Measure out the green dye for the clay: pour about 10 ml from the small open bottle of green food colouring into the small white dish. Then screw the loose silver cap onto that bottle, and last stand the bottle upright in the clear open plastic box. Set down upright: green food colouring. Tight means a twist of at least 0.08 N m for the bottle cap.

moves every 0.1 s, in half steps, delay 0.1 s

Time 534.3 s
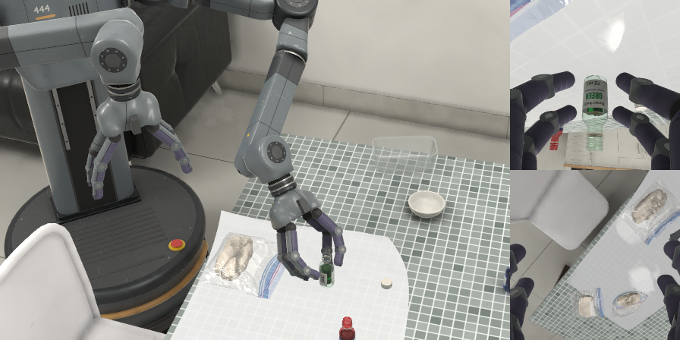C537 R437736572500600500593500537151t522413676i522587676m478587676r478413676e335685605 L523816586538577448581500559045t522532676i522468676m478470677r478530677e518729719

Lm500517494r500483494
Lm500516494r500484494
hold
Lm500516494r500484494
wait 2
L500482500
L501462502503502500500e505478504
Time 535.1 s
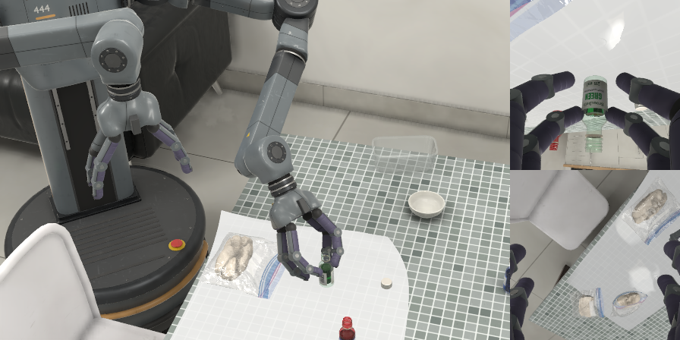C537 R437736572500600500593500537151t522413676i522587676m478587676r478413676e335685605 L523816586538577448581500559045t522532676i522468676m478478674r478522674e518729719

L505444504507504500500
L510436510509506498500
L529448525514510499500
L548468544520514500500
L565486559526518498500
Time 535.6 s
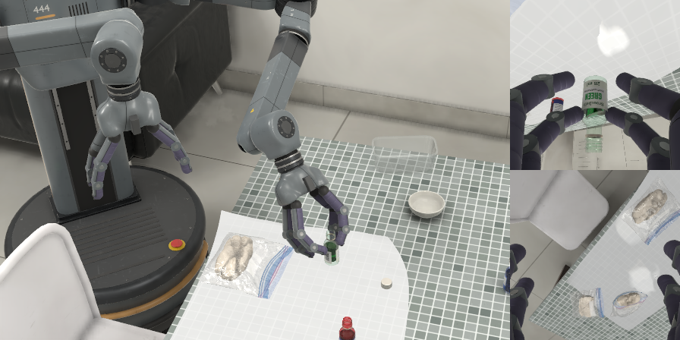C537 R437736572500600500593500537151t522413676i522587676m478587676r478413676e335685605 L528802590535581453584494553045t522532676i522468676m478478674r478522674e520722723

L576494567528520497500
L580498569529522498500
L579498571529522498500
L579498571529520498500
L579498571530520497500
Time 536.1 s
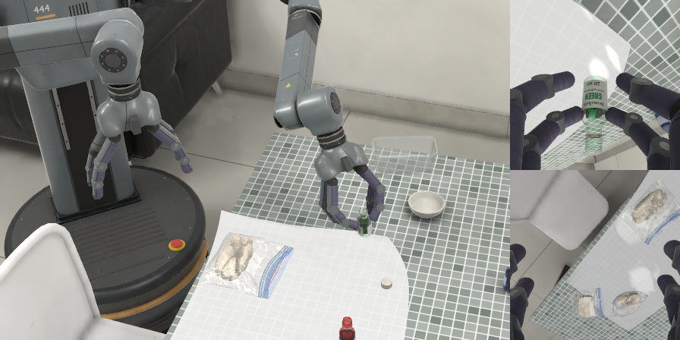C537 R437736572500600500593500537151t522413676i522587676m478587676r478413676e335685605 L549801610529591469593481532045t522532676i522468676m478478674r478522674e521717734

L579498571530520497500e502484509
L579498571530520497500
L580498569529522495500
L577500572529522498500
L576500570529520498500
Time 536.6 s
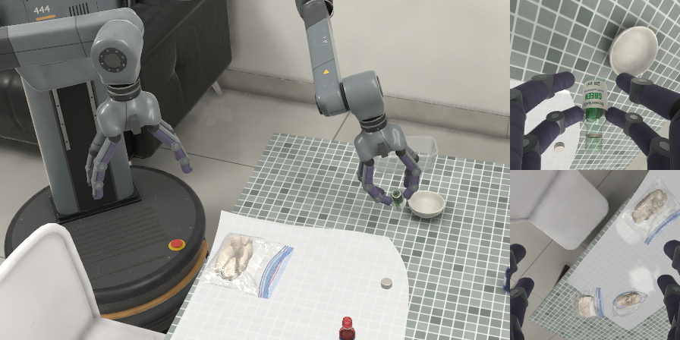C537 R437736572500600500593500537151t522413676i522587676m478587676r478413676e335685605 L571801630527596490596474505045t522532676i522468676m478478674r478522674e521714738

L576500567529520495500
L572504565528520497500
L568508559525518496500
L555516549522514496500
L542524539518512497500
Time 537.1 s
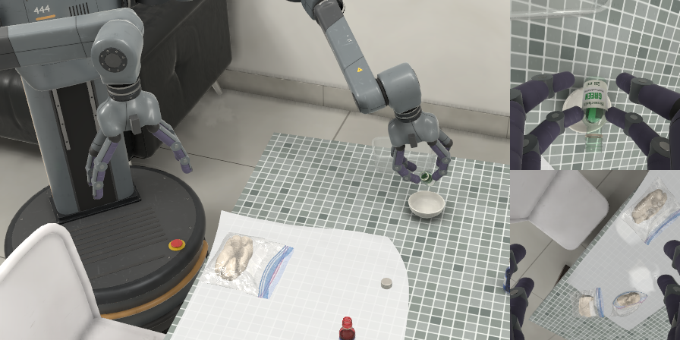C537 R437736572500600500593500537151t522413676i522587676m478587676r478413676e335685605 L591803649528595509595474481045t522532676i522468676m478478674r478522674e521714736

L528524527512508499500
L519518518507504500500
L509508508503502498500
hold
hold
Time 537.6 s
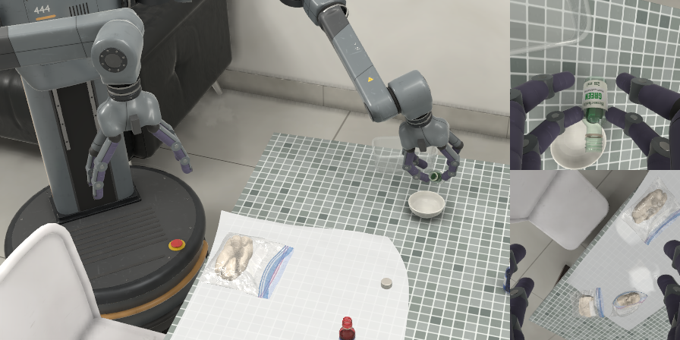C537 R437736572500600500593500537151t522413676i522587676m478587676r478413676e335685605 L597808655530594516593475473045t522532676i522468676m478478674r478522674e521716733

hold
L499502498508500497500
L498506497515500493500e498500471
L495508494518498491500
L496506495518498491500
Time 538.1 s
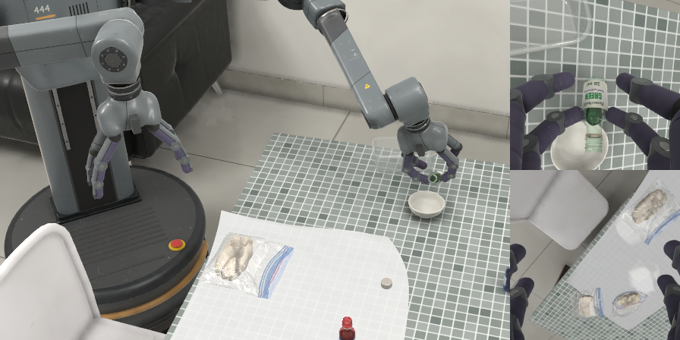C537 R437736572500600500593500537151t522413676i522587676m478587676r478413676e335685605 L597809655533592523592474472045t522532676i522468676m478478674r478522674e521716729

L498508497517498492500
L499506498517498492500
L498506497518500491500
L496506498518500491500
L498506497523500487500
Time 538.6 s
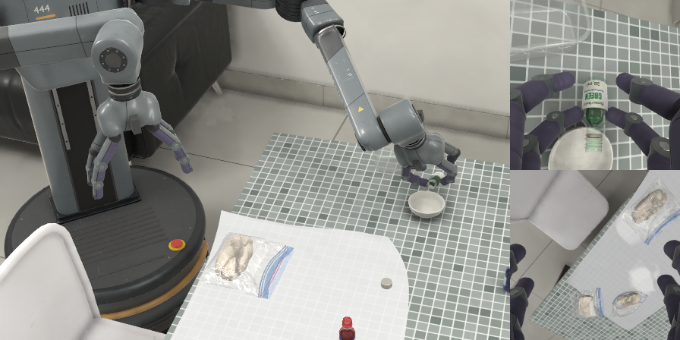C537 R437736572500600500593500537151t522413676i522587676m478587676r478413676e335685605 L596811655539584538591472468045t522532676i522468676m478478674r478522674e519719719

L498504497528500484500
L496500495532500483500
L498496494532500483500
L497494492532500483500
L495492494531500484500
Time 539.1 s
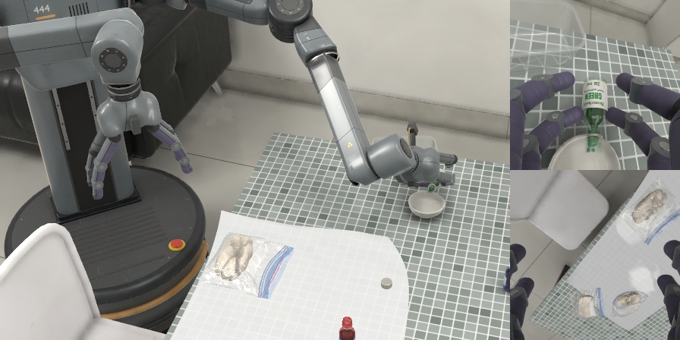C537 R437736572500600500593500537151t522413676i522587676m478587676r478413676e335685605 L596810654550563559586469460045t522532676i522468676m478478674r478522674e515725704

L495494494518500491500
hold
hold
L500500503497502500500
L501504504486502505500
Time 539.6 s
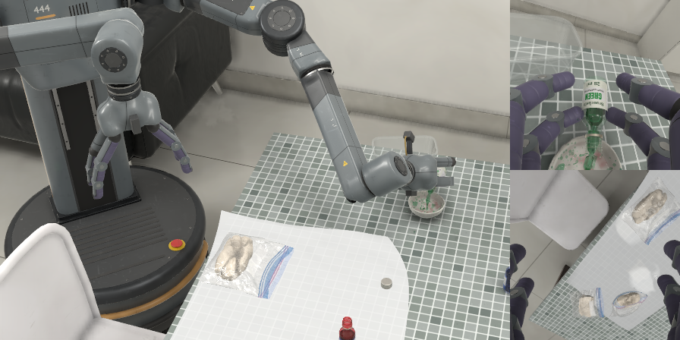C537 R437736572500600500593500537151t522413676i522587676m478587676r478413676e335685605 L596809654553553566585469457045t522532676i522468676m478478674r478522674e510729695

L502506506474500515500
L504504509468498517500
L503502508468500517500e528470559
L501498504468500517500e523468563
L502492503469500516500
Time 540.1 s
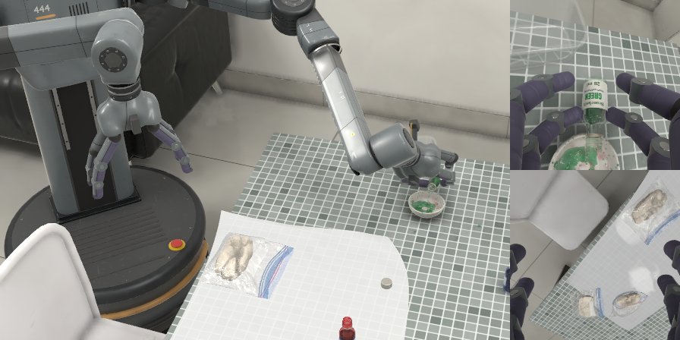C537 R437736572500600500593500537151t522413676i522587676m478587676r478413676e335685605 L596811655545574549588470464045t522532676i522468676m478478674r478522674e517723708

L502492503482500509500
hold
L499500498498500501500
hold
hold
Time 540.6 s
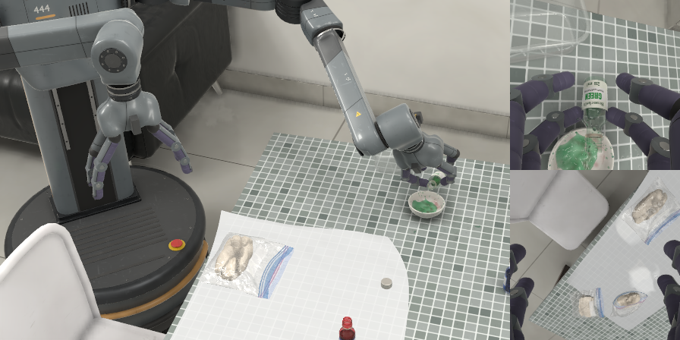C537 R437736572500600500593500537151t522413676i522587676m478587676r478413676e335685605 L596811655541582540590471468045t522532676i522468676m478478674r478522674e519719717

L493486500492498503500
L483474498480496507500
L478460497468494511500
L469456496462492513500
L460464493458492514500
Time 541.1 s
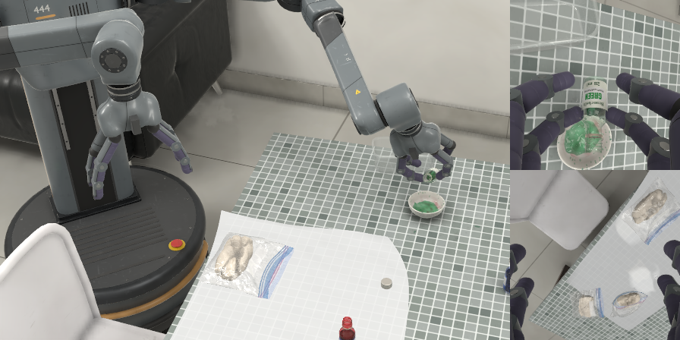C537 R437736572500600500593500537151t522413676i522587676m478587676r478413676e335685605 L592804653534590526593472476045t522532676i522468676m478478674r478522674e520716727

L450480488455492517500
L442494486455490517500
L438504487455490517500
L435510487455492517500
L433512485455492517500
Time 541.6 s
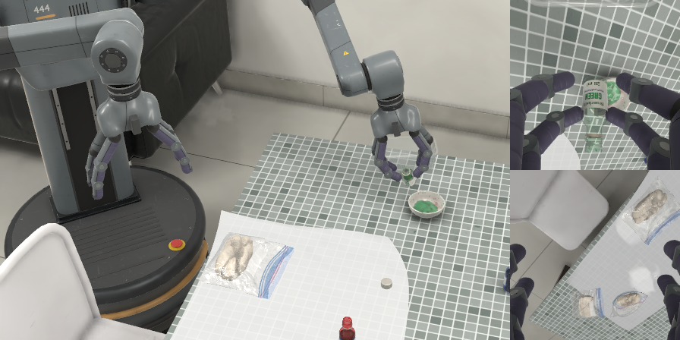C537 R437736572500600500593500537151t522413676i522587676m478587676r478413676e335685605 L576802649521597488598479495045t522532676i522468676m478478674r478522674e519712750

L435510484455492517500
L436512486455492517500
L438516487455492517500
L443522488459494516500
Re500500500 L460532493468496511500e488504524
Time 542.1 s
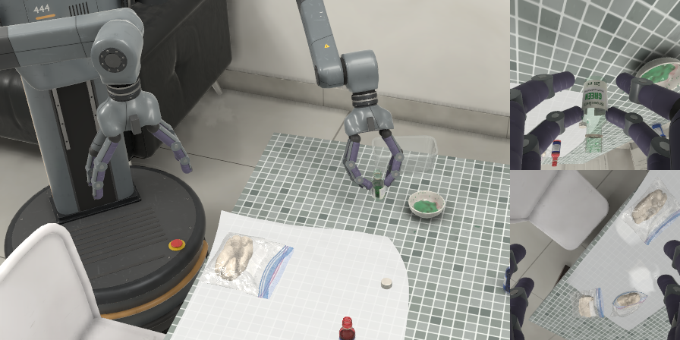C537 R437736572500600500593500537151t522413676i522587676m478587676r478413676e335685605 L558805643510586450599494508045t522532676i522468676m478478674r478522674e513709768

L476542498479496509500
L489542498488498504500
L497538500494500502500
L500526500
L499514498
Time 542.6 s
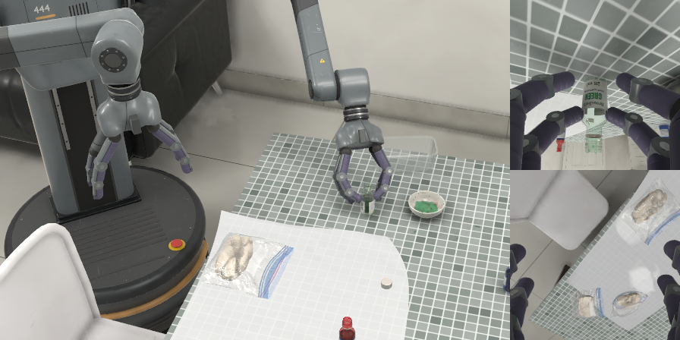C537 R437736572500600500593500537151t522413676i522587676m478587676r478413676e335685605 L554815642506578438599500511045t522532676i522468676m478478674r478522674e512710770

hold
hold
hold
hold
hold
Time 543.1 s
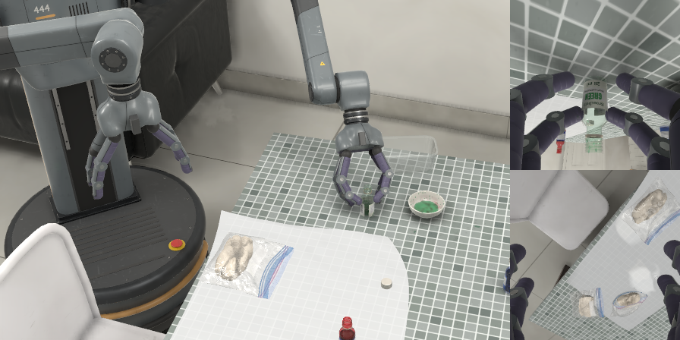C537 R437736572500600500593500537151t522413676i522587676m478587676r478413676e335685605 L554816642506578438599500511045t522532676i522468676m478478674r478522674e513710769

hold
hold
hold
Lm500512496r500488496
Lm500504499r500496499
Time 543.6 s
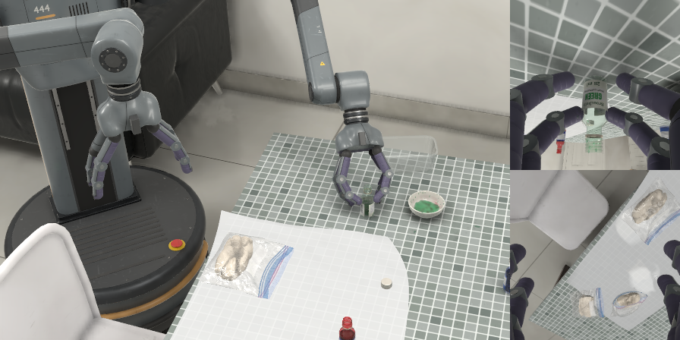C537 R437736572500600500593500537151t522413676i522587676m478587676r478413676e335685605 L554816642506578438599500511045t522532676i522468676m478478674r478522674e513710769

Lt500501500i500499500m500499500r500501500
Lt500502500i500498500m500498500r500502500
Lt500501500i500499500
Li500501500
Lt500499500i500501500
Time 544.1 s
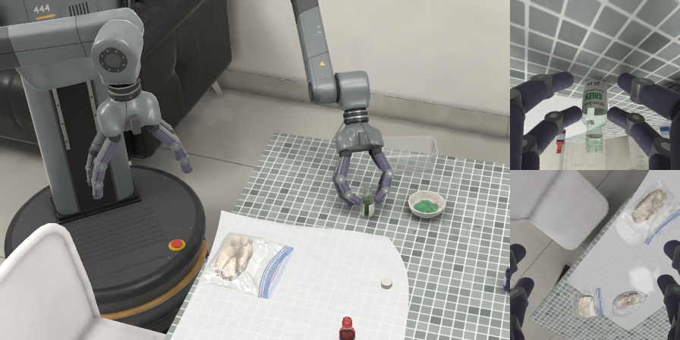C537 R437736572500600500593500537151t522413676i522587676m478587676r478413676e335685605 L554816642506578438599500511048t522534676i522467676m478475674r478525674e513710769

L500496503
L500486507
L500472513
L496456518
L497444522502498499500m500495501r500505501
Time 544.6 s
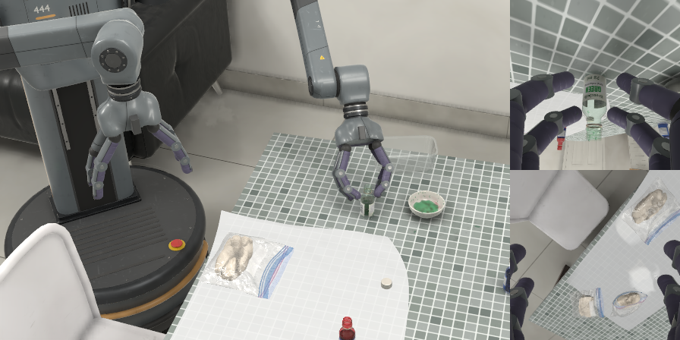C537 R437736572500600500593500537151t522413676i522587676m478587676r478413676e335685605 L554812644507578438599500511046t522533676i522467676m478475674r478525674e511709772

L497436520503492500500m500494501r500506501
L500432510507484502500m500494501r500506501
L502436489510478503500m500496501r500504501e496502511
L502448463512472503500m500497501
L508472431514466505500
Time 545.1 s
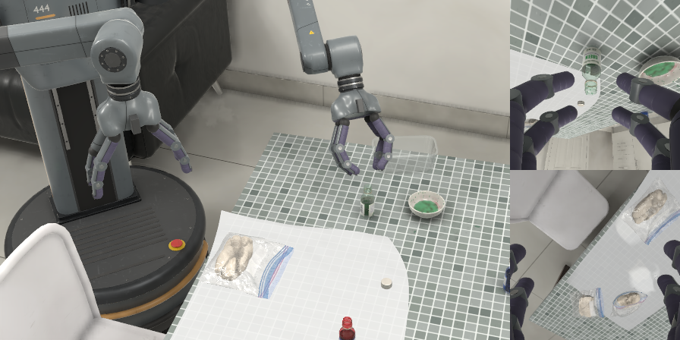C537 R437736572500600500593500537151t522413676i522587676m478587676r478413676e335685605 L554795645514582444597500525046t522533676i522467676m478469675r478531676e507707779

L511494406514464505500r500501500
L510508392514464505500
L511512386512466506500
L511512389510466507500
L510512392510466507500e516514359
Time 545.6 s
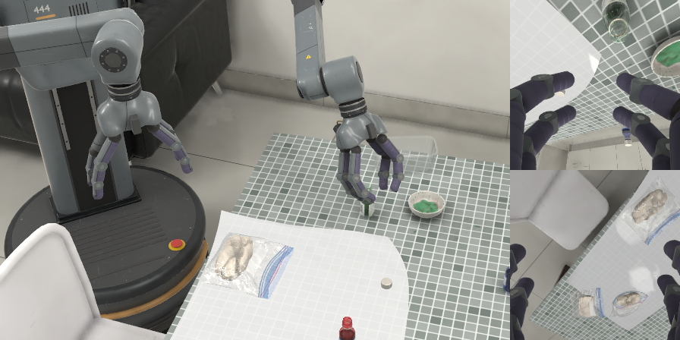C537 R437736572500600500593500537151t522413676i522587676m478587676r478413676e335685605 L558794619525589462583501556046t522533676i522467676m478468676r478532676e519712752

L512512393509466506500e503510359
L511510396509468506500e491514356
L510512402509470508500e479514360
L510514407508472507500e467512367
L510514417506474505500e457514374
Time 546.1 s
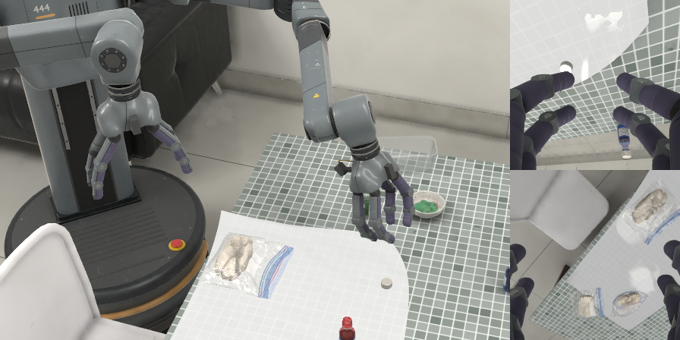C537 R437736572500600500593500537151t522413676i522587676m478587676r478413676e335685605 L561798591526594479562500579046t522533676i522467676m478468676r478532676e518716712

L508520431505476506500e451516389
L506530445503478508500
L505544466504482505500
L503554485502486503500
L504550495501490502500
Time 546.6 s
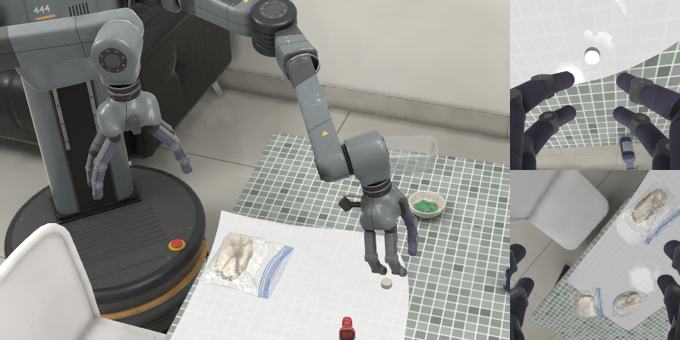C537 R437736572500600500593500537151t522413676i522587676m478587676r478413676e335685605 L563807576523597489544500590046t522533676i522467676m478468676r478532676e505721683

L502536499500494500500
L500520500500496500500
hold
hold
hold
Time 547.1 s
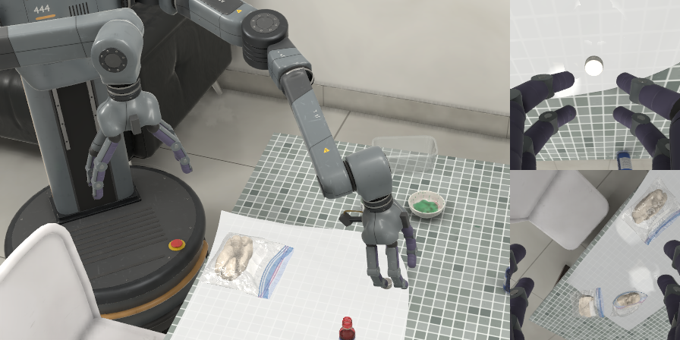C537 R437736572500600500593500537151t522413676i522587676m478587676r478413676e335685605 L563813576523597490540500592046t522533676i522467676m478468676r478532676e499726677

Lt500495500i500504500m500504500r500496500
L499504498i500505500m500505500r500495500
L498508497t500495500m500505500
L498510497t500497499i500504499m500504499r500496499
L499510498t500489496i500515495m500516495r500485495
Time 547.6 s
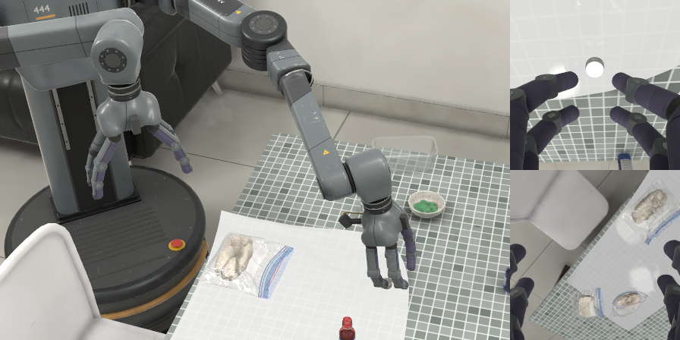C537 R437736572500600500593500537151t522413676i522587676m478587676r478413676e335685605 L563814576523597490540500592036t522527676i522472676m478472676r478528676e499726676

L498508497t500496499i500505499m500505499r500495499
L499508498t500492498i500512497m500512497r500488497
L500508500t500506503i500493503m500492503r500507503
L501508502t500505502
L500508500t500506502
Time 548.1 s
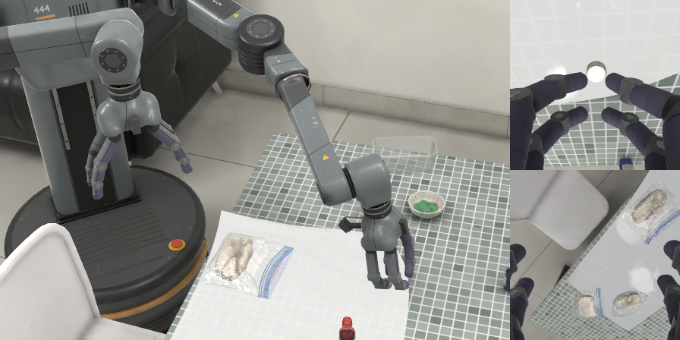C537 R437736572500600500593500537151t522413676i522587676m478587676r478413676e335685605 L563817575523597490540500592023t522522675i522480674m478480674r478520674e497728674

L500510500
L498510501m500499500
L498508501
L500508500
L499508498
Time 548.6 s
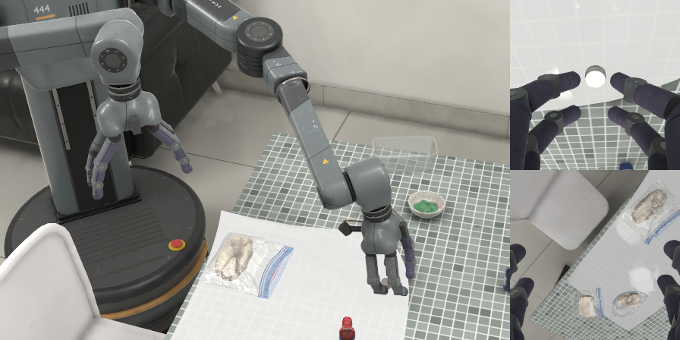C537 R437736572500600500593500537151t522413676i522587676m478587676r478413676e335685605 L563820575523597490540500592032t522526676i522474676m478474676r478526676e496729674

L500500500
hold
hold
hold
hold
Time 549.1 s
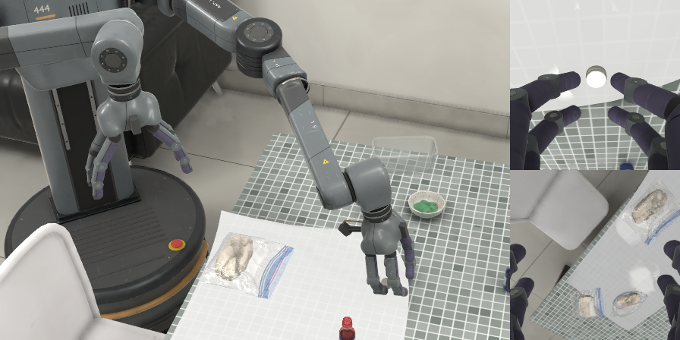C537 R437736572500600500593500537151t522413676i522587676m478587676r478413676e335685605 L563819575523597490540500592033t522526676i522474676m478474676r478526676e496729673

hold
Lt500496500i500502500m500503500r500497500
Lt500495500i500504500m500505500r500495500
Lt500495500m500505500
Lt500495500i500504500m500505500r500495500
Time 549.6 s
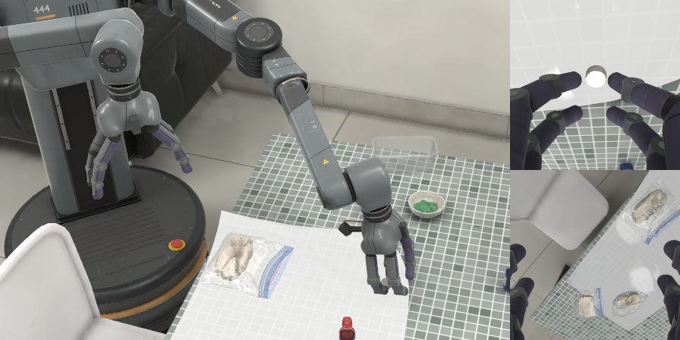C537 R437736572500600500593500537151t522413676i522587676m478587676r478413676e335685605 L563820575523597490540500592027t522522676i522476676m478477676r478523676e496729673

Lt500495500i500504500m500505500r500495500
Lt500495500i500504500m500505500r500495500
Lt500500499i500499500m500505500r500495500
Lt500501500m500505500r500495500
Lm500505500r500495500
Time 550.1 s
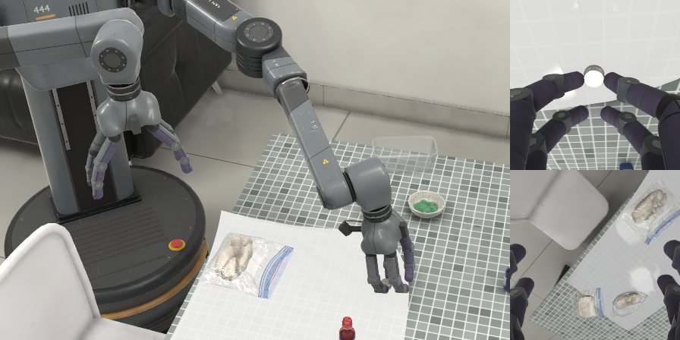C537 R437736572500600500593500537151t522413676i522587676m478587676r478413676e335685605 L563819575523597490540500592021t522519676i522478676m478484676r478516676e496729673

Lm500505500r500495500
Lm500505500r500495500
Lm500505500r500495500
Lm500505500r500495500
Lt500490497i500512496m500511495r500489495
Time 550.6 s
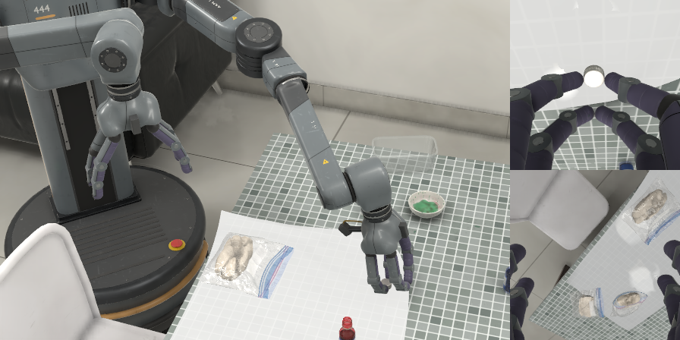C537 R437736572500600500593500537151t522413676i522587676m478587676r478413676e335685605 L563819575523597490540500592023t522519676i522477676m478491676r478509676e496729673

Lt500483493i500522492m500520489r500480489
Li500522492m500520489r500480489
Lm500520490
Lt500485494i500522492m500520490r500480490
Li500523491m500521489r500479489
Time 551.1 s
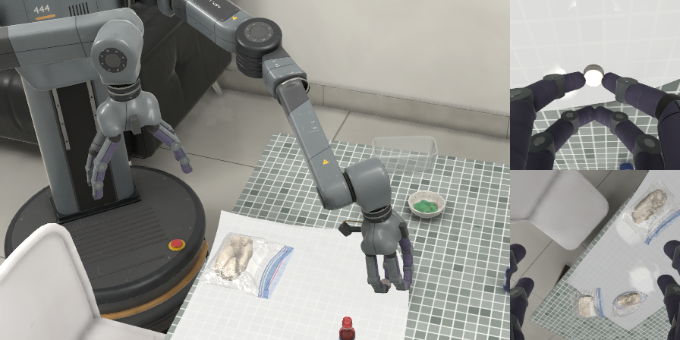C537 R437736572500600500593500537151t522413676i522587676m478587676r478413676e335685605 L563820575523597490540500592017t522516675i522480675m478493675r478507675e496729673

Lt500484493m500522488
Li500524490m500523488r500478488
Lt500482492i500526489m500524487r500476487
L500488500500498500500m500525486
L500472500500496500500t500481492i500527488m500526486r500475486
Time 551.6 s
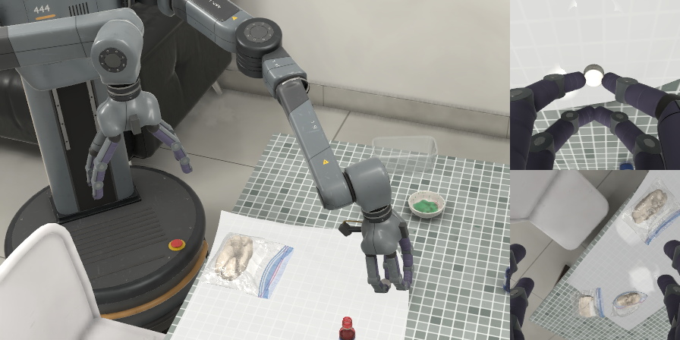C537 R437736572500600500593500537151t522413676i522587676m478587676r478413676e335685605 L563819575523597491540500592016t522516675i522480675m478493675r478507675e496729673

L499454506500490500500t500481491i500528487m500526485r500474485
L500442513500482500500t500480491i500529487m500527485r500473485
L502434529500468500500t500479490i500531486m500529483r500471483
L498432547500454500500t500476488i500535482m500533479r500467479
L498432560498442501500t500473486i500539479m500537476r500463476e544464554
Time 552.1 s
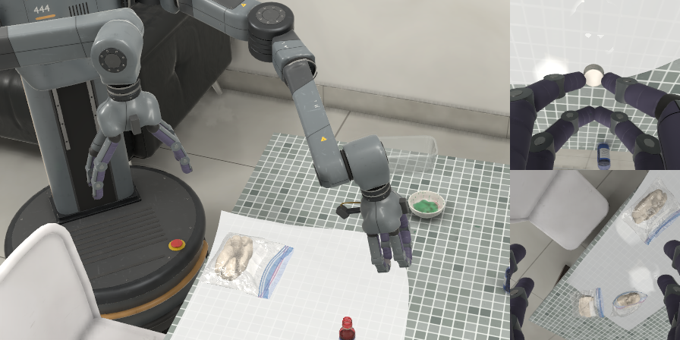C537 R437736572500600500593500537151t522413676i522587676m478587676r478413676e335685605 L563805580525597495520500598016t522516675i522480675m478494675r478506675e503723680

L498438570498434501500t500470484i500543476m500540472r500460472e538468549
L495452579501432502500e531478554
L492468589501430502500e530482560
L491484597501430502500i500542476
L491492600501430502500
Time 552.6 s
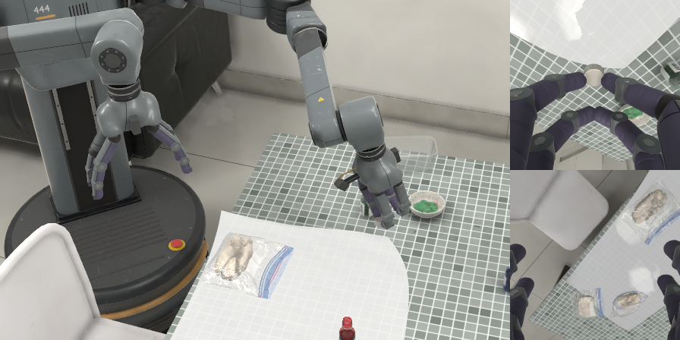C537 R437736572500600500593500537151t522413676i522587676m478587676r478413676e335685605 L561791602524597509458502591015t522515675i522481675m478494675r478506675e514716698

L489498601502430503500
L489500601502430503500
L488502600501430502500
L487502595501432502500
L488506580502440503500
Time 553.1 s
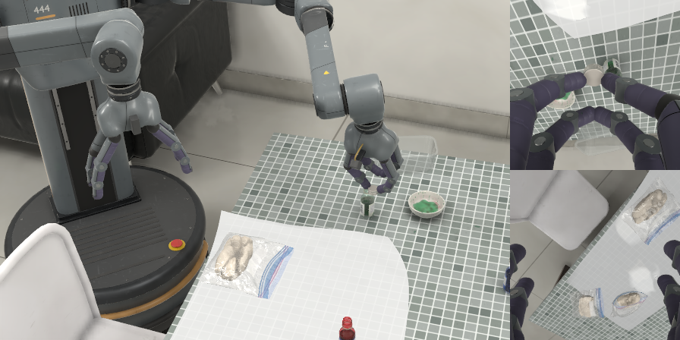C537 R437736572500600500593500537151t522413676i522587676m478587676r478413676e335685605 L557791630513597521411502546015t522515675i522481675m478494675r478506675e520715718

L491514557502452503500e503490538
L493518530501470502500e502494516
L496516511501484502500
L498510504
L501504502500498500500
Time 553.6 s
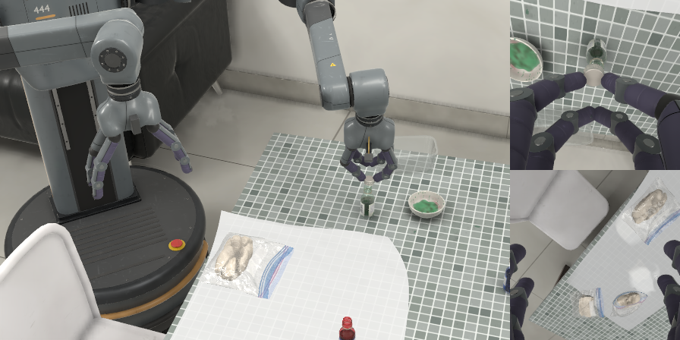C537 R437736572500600500593500537151t522413676i522587676m478587676r478413676e335685605 L555794641504597525401500515015t522515675i522481675m478494675r478506675e521714728

hold
hold
hold
L497500502
L496502505
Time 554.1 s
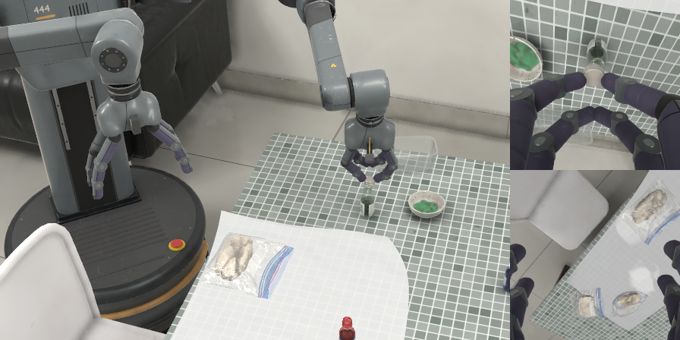C537 R437736572500600500593500537151t522413676i522587676m478587676r478413676e335685605 L555795641504597524401500514015t522515675i522481675m478494675r478506675e521715728

L498502507
L498504507
L498506504
L498508501
L499508498
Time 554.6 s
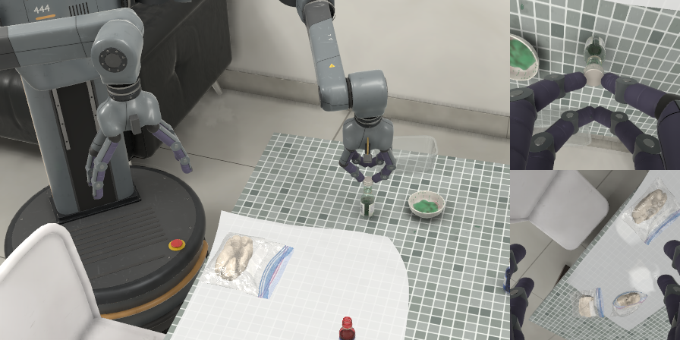C537 R437736572500600500593500537151t522413676i522587676m478587676r478413676e335685605 L555796643504597524401500514015t522515675i522481675m478494675r478506675e521715729

L500508500
L500508500
L500508500
L500508500
L500510500
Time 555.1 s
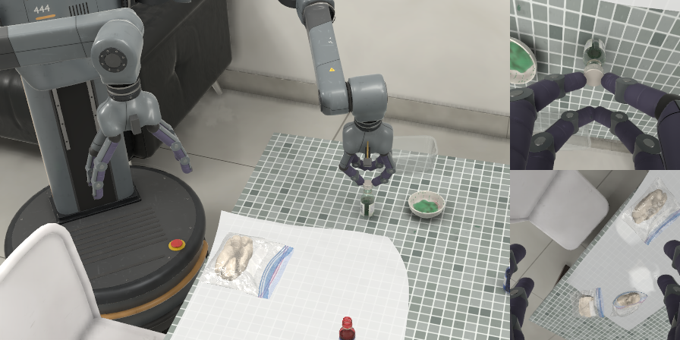C537 R437736572500600500593500537151t522413676i522587676m478587676r478413676e335685605 L555798643504597524401500514015t522515675i522481675m478494675r478506675e521715729

L500510500
L500500500
hold
hold
L498500501
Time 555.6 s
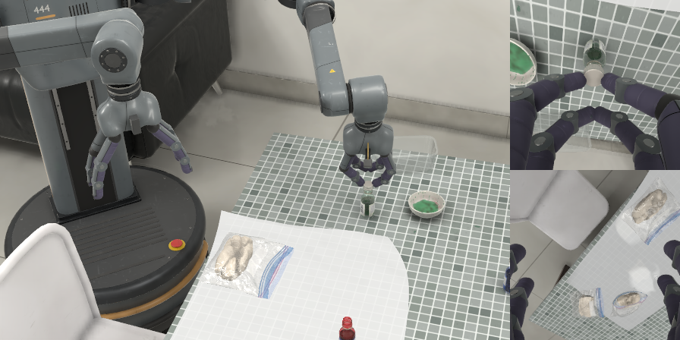C537 R437736572500600500593500537151t522413676i522587676m478587676r478413676e335685605 L555799643504597524401500514015t522515675i522481675m478494675r478506675e521716729

hold
hold
Lt500473486i500539479m500537476r500464476
Lt500488495i500519493m500518491r500482491
Lt500501500i500500501m500500501r500500501
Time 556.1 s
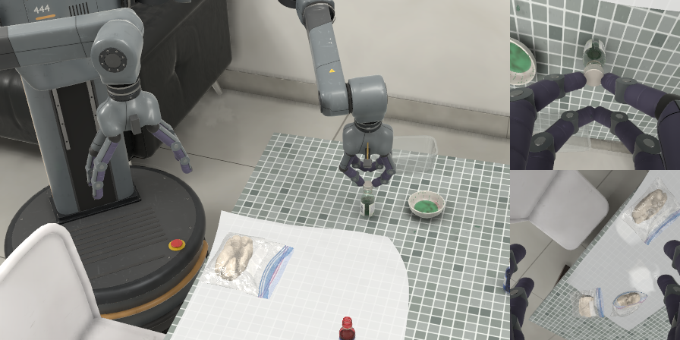C537 R437736572500600500593500537151t522413676i522587676m478587676r478413676e335685605 L555799643504597524401500514015t522515675i522481675m478494675r478506675e521716729

Lt500502500i500499500m500499500r500501500
Lt500502500i500498500m500498500r500502500
Lt500503500i500497499m500497499r500503499
Lt500508500i500492500m500487500r500513500
Lt500508500i500491500m500486500r500514500
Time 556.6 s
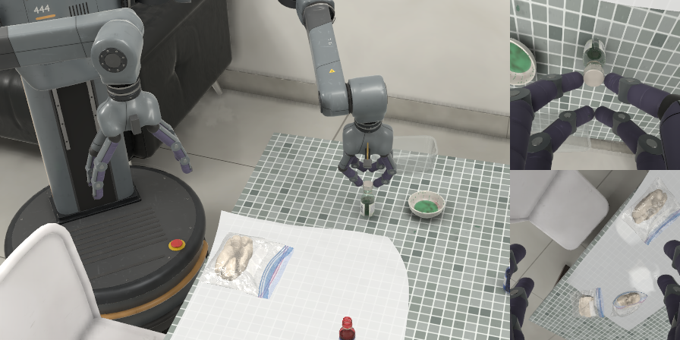C537 R437736572500600500593500537151t522413676i522587676m478587676r478413676e335685605 L555799643504597524401500514023t522520676i522477675m478490675r478510675e521716729

Lt500503500i500495500
Li500501500
Li500505500m500497500r500503500
L500500500494500502500i500505500
L502504499484500502500
